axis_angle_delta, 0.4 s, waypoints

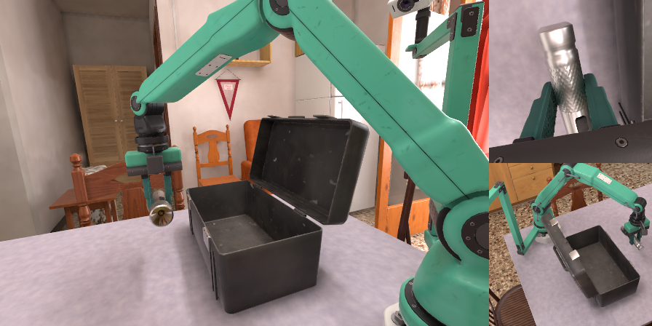R 533 -64 904, 0 0 -100, -70 -71 0, 29. Camera 134 340 1097, 40 -89 -20, -91 -40 -4

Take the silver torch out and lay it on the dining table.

position: 1.9 1.9 -10.3; rotation: -0.12 -0.98 0.12 0.2; gripper: 0.0
